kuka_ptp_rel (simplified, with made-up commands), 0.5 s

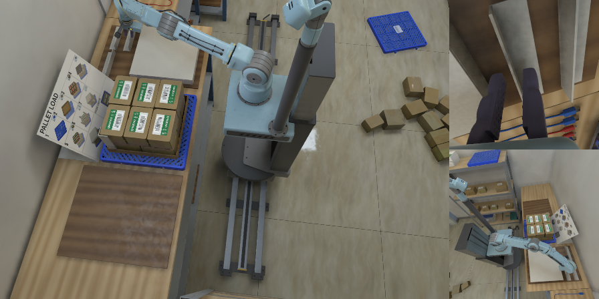R joints 13 76 -36 42 27 71 29, 751 -288 82, 22 0 -98, 98 0 22, 19. Torso joints 592. Base. Camera 106 856 1391, 4 -39 -92, -99 -12 0

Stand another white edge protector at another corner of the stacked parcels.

PTP_REL {A1 0.20, A2 2.10, A3 0.99, A4 0.45, A5 1.46, A6 -3.17, A7 0.27}
